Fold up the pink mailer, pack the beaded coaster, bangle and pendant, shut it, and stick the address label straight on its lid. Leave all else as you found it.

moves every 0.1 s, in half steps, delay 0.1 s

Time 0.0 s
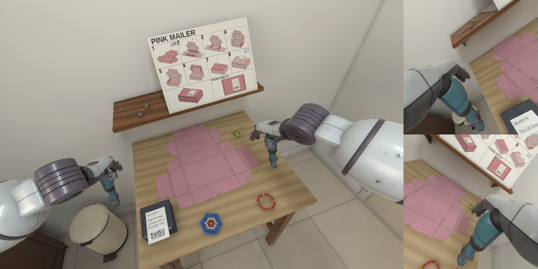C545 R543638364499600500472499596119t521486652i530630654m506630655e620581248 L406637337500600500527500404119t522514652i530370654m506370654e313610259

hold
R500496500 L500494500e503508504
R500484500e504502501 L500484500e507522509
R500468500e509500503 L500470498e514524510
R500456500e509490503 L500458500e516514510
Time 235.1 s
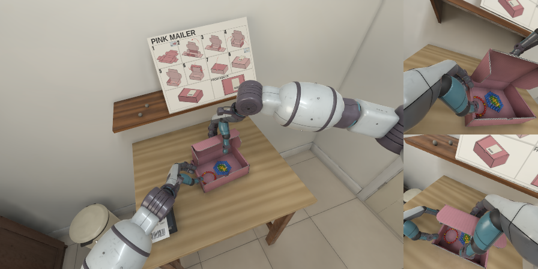C545 R500639378484593466461525589095t521501653i530615655m506617654e631600340 L474670362568565535551493414042t524473653i531411654m506410654e390642220

R493510497467498485500t500499500i500501500m500501500e452488516
R498518500474500490500m499499500
R498532498483500495500t500502500i500499500m499500500
R500538500489500498500t500503500m500499500
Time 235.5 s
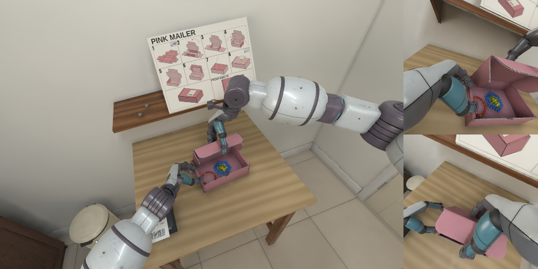C545 R499642376493586449464545582098t521499653i530617655m506619654e621598343 L474670362568565535551493414043t524473653i531411654m506410654e390642220

R500538500t500507501i499497501m500497501
R500538500502500500500
R500534500508500501500
R498524502513500504500m499497500
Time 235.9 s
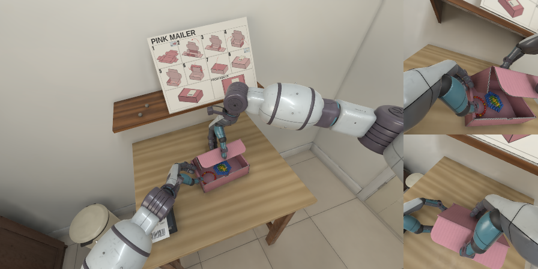C545 R499648376493586449464545582093t521502654i529614656m506618654e621601343 L474670362568565535551493414043t524473653i531411655m506410654e390642220

R498522502513500504500
R498520502513500506500
R500518502515500506500i500499499
R500516500515500506500t500503500e521502493
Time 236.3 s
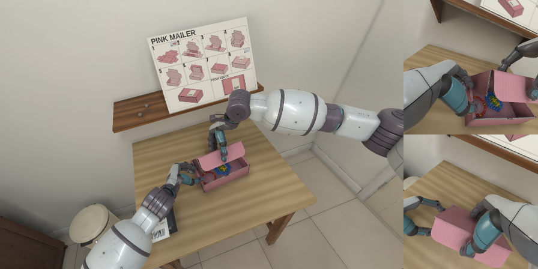C545 R499652377490590458462536586092t521503654i529614656m506616654e624604342 L474670361568565535551493414043t524473653i531411655m506410654e390642220

R500514498515500506500t500504500m500499500
R500512500515500506500t500505500i500499500m500498500
R500516500515500506500t500505500i500498500
R502516498519500507500t500506500i500497500m500497500
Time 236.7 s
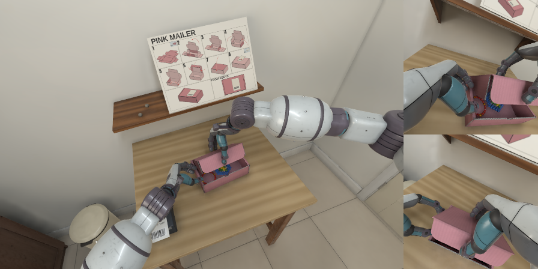C545 R499654377487594468461525589089t522504654i529612655m506615654e628604340 L474670361568565535551493414043t524473653i531410655m506410654e390642220

R503520493524500510500t500507500i500497500m500497500
R506526487528500514500t500509500i500496500m500496500
R507530483533500515500t500510500i500495500m500496500
R509534480535500515500t500511500i500495500m500496500
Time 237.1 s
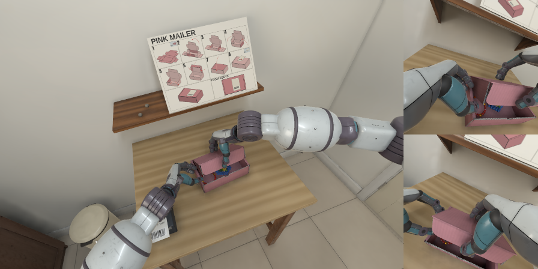C545 R500658375480597485460506592082t522507653i529608655m506611654e634608337 L474670361568565535551493414043t524473653i531411655m506410654e390642220

R507532481533498515500t500510500i500495500m500495500e542536471
R504524489522498511500m500494500e527522481
R500514498t499505500i500499500m500494500
hold
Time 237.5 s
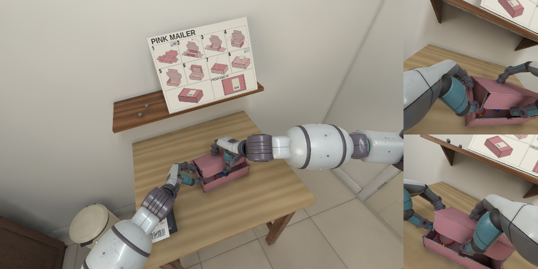C545 R501662373472596503460485590076t523511653i529604655m506611654e642614332 L474670361568565535551494414043t524473653i531410655m506410654e390642220

Rt499504500 L500514502
R498512500
R501516496496500499500
R502520489491500497500m500495500
R504524485487500496500
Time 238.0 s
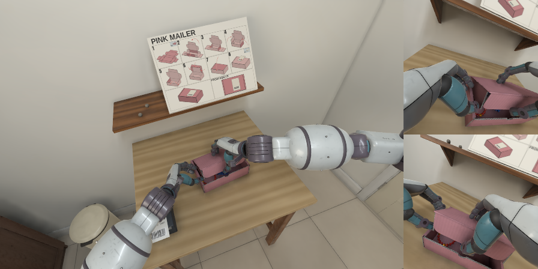C545 R501662372472596503460485590077t522511653i529605655m506612654e642614332 L474670361568565535551494414043t524473653i531410655m506410654e390642220

R507528481485500494500
R507532479483500493500
R508536476478500491500i500493500
R507542479470500489500
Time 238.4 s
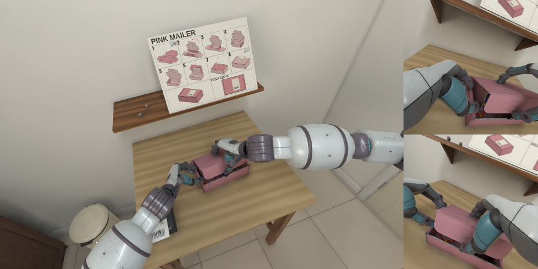C545 R502662370474597500460489591085t522512653i530613654m506621653e642614332 L474670361567565535551494414044t523474653i531411655m506410654e391642220

R504526487468500487500t500504500 L500510502
R502526489472500490500t500504500i500499500 L494500499
Rt500504500i500498500 L485488494
Rt499502500i500499500 L479474493
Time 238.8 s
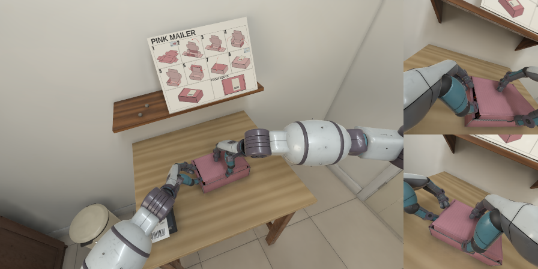C545 R503664367480597488460503592077t522514653i529604654m507620652e640612334 L473670361568565535551493414044t522474653i531410655m506410654e390642220

L474462492498502502500t499497500i500501499m500502500
Rt500503500i500498500m499491501 L476460488502506514500t501491499i500505499m500504500
Rt500504500i500497500m499493501 L484472486505508519500t500501501i500501500m500499501
Rt500505500i500496500m500492501 L493486493502506512500t500501500i500499500m500499500
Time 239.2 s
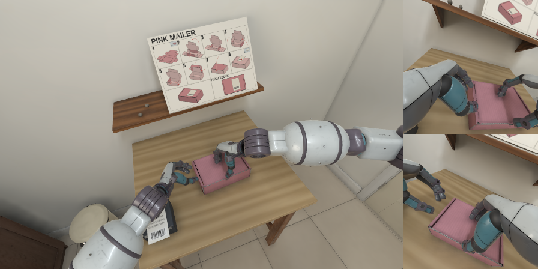C545 R503666367480597485460506592069t522516653i529602654m506609653e640613334 L468664359566568534549495413039t522471653i530412654m506412654e387636218

Rt500506500i500495500m500491501 Li500499501m500500501
Rt500507499i500495500m500490501 Lm500502500
R500502502500500500500t500495500i500502500m499492501 L500502502i500501500
Rm499492501
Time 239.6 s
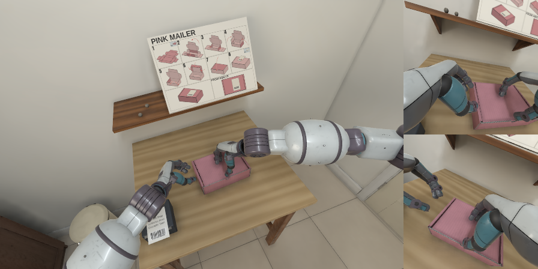C545 R503666367480597485460506591058t522523653i529597655m507606654e640613334 L467662358563571533547499412040t521472653i530411655m506412655e385634218

Rm499495501
Rm500499500
hold
hold
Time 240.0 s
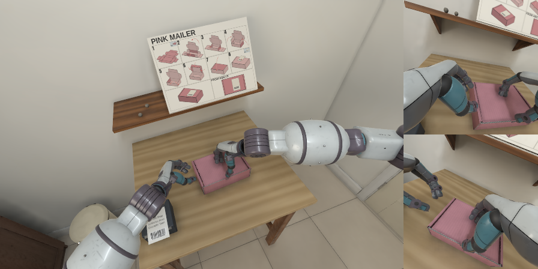C545 R503666367480597485460506592063t522516653i529600655m506599654e640613334 L468662358563571533547499412039t521472653i530412654m506412654e386634218

R500506498496500499500 L498500498500500502500
R501512494492498499500m500501501 L497496496503502506500t500501500
R501516492 L494488491506506515500t500498500i500503500m500504500
R501516492494500499500m499500501 L491476483509512529500t500497500i500504500
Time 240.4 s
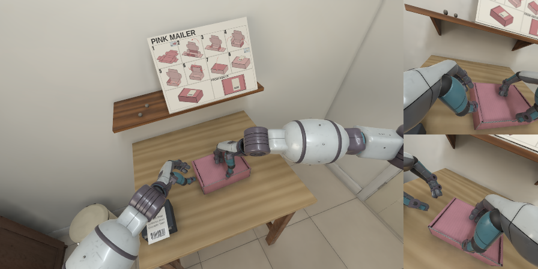C545 R504666367481597483460508591064t522516653i529600655m506600654e640613334 L467661357561572533546501411040t521472653i530412654m506412654e385634217

R499516494 L487468480510516539500i500504500m500505500
L486466478510518541500t500497500i500504500m500504500
Rm500499502 L491478483509512529500t500497500i500504500
Rm500499502 L495490493504506514500m500502500
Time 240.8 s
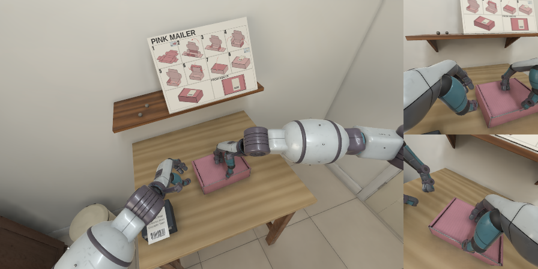C545 R503666367481597483460508591064t522516653i529600655m505601653e640613334 L464655353543584533534519408031t522469653i530417654m506418654e382628216

L500500500t500497500
Rm500498502 Lt500500501i500499500
Lt500496499i500504499m500502499
Lt499500500i500501500m500501500
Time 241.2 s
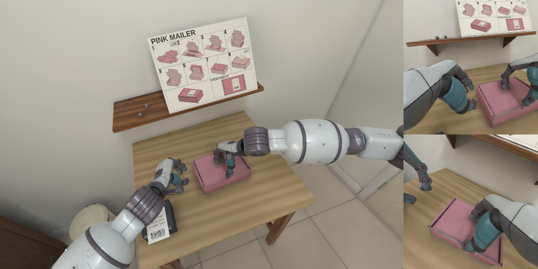C545 R503666367481597483460508591064t522516653i529600655m506600654e640613334 L464654352541585534532521408027t522467653i530419654m506420654e382626215

Lt500497500
R499518496 L499502504t500493499i500503500m500502500 B499500500
R498518500m500499502 L497502509t500500501i500499500m500499500 B497500500
R497518505 L496500511t500501500 B495500500
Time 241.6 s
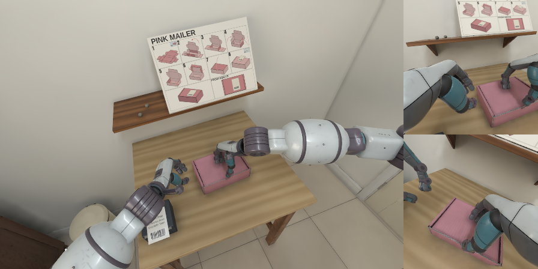C545 R503666367481597484460508591063t522516653i529600655m506600654e640613334 L463654352541585533532521408019t522461652i530422654m506421654e382626215

R495518507 L496500513 B493500500
R494518511 L495500517t500501500 B491500500
R492518515 L493502521 B490500500
R493518517m499500502 L492500524e502496516 B488500500
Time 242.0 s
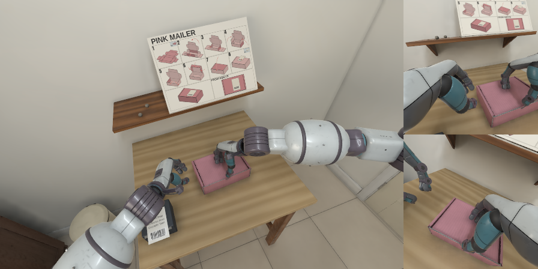C545 R503666367481597484460508591063t522516653i529600655m506600654e639613332 L464654352542585533532521407024t521464653i530420654m506420654e383627214

R491518520 L490502526e503494518 B487500500
R491518522 L490500528 B486500500
R490518524 L491500530 B485500500
R490518528e485500506 L489502534 B484500500
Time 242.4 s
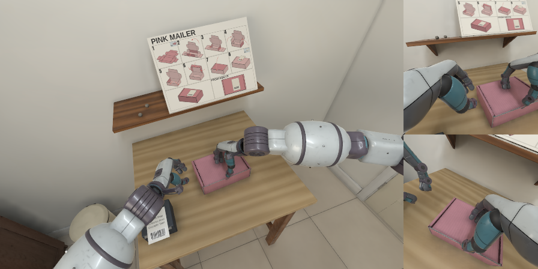C545 R503666367481597483460508591063t522516653i529600655m506600655e638613328 L464654352542585533532521407024t521464653i530420654m506420654e385626213

R490520528e479496509 L489502534 B484500500
R490520528 L487500534 B484500500
R490520528m500501502 L489500534 B483500500
R488520528 L489502534 B483500500
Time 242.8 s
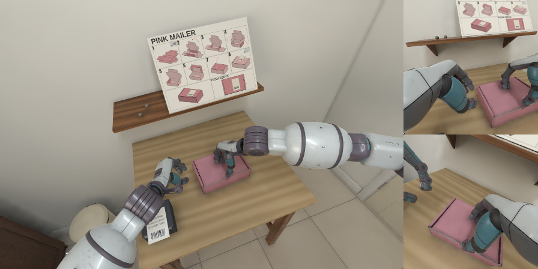C545 R503666367481597483460508591063t522516653i529600655m505599655e637611323 L463654353542585533532521407024t521464653i530420654m506420654e389627211

R490520528 L489502532 B484500500
R490520526m500501501 L489502530 B485500500
R490520526 L491502530 B486500500
R491520522 L492502528 B487500500
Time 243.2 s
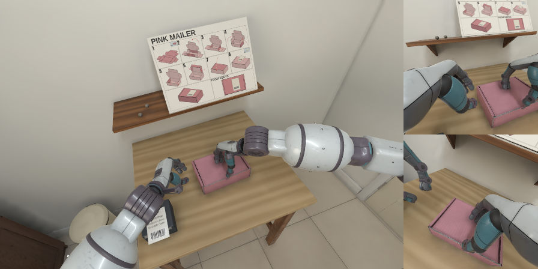C545 R503666367481597483460508591063t522516653i529600655m506600654e636612318 L463654352542585533532521407024t521464653i530420654m506420654e393627209

R493518519m500502502 L490502526e502494516 B488500500
R493518517 L493504521 B489500500
R494518515 L493502519 B491500500
R494518511 L494500515 B493500500
